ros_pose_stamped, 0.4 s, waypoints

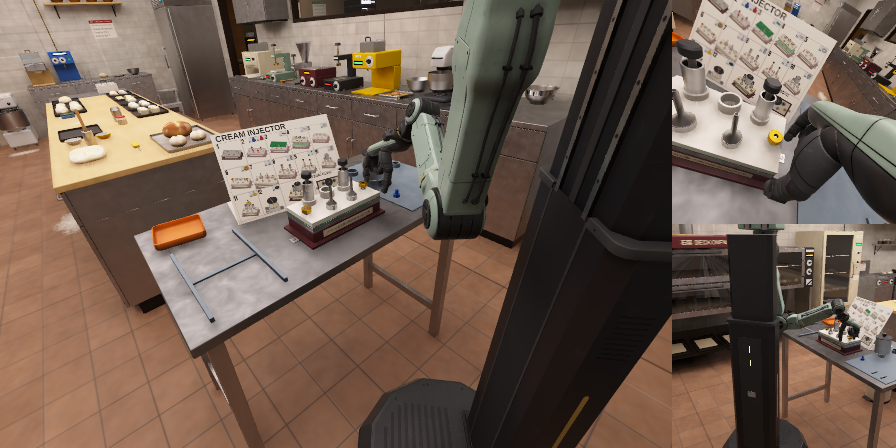R 254 -455 108, 14 11 -98, 62 -79 0, 50, tips 20 9 149, 19 105 150, 8 52 89, -13 48 80. Base. Camera 211 472 535, 16 -83 -53, -99 -15 -6
pose: {position: {x: 0.2537, y: -0.4550, z: 0.1078}, orientation: {x: -0.941, y: -0.326, z: -0.086, w: 0.030}}
gripper: {position: 0.0503}
thumb: {thumb_x: 0.0196, thumb_y: 0.0090, thumb_z: 0.1487}
index: {index_x: 0.0192, index_y: 0.1045, index_z: 0.1501}
middle: {middle_x: 0.0079, middle_y: 0.0522, middle_z: 0.0894}
ring: {ring_x: -0.0134, ring_y: 0.0481, ring_z: 0.0795}
base: {forward: 0.0000, left: 0.0000, turn_left: 0.000}

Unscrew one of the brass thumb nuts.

pose: {position: {x: 0.2819, y: -0.4524, z: 0.1083}, orientation: {x: -0.942, y: -0.325, z: -0.081, w: 0.031}}
gripper: {position: 0.0511}
thumb: {thumb_x: 0.0196, thumb_y: 0.0088, thumb_z: 0.1486}
index: {index_x: 0.0192, index_y: 0.1035, index_z: 0.1501}
middle: {middle_x: 0.0075, middle_y: 0.0522, middle_z: 0.0892}
ring: {ring_x: -0.0134, ring_y: 0.0487, ring_z: 0.0792}
base: {forward: 0.0005, left: 0.0000, turn_left: 0.000}
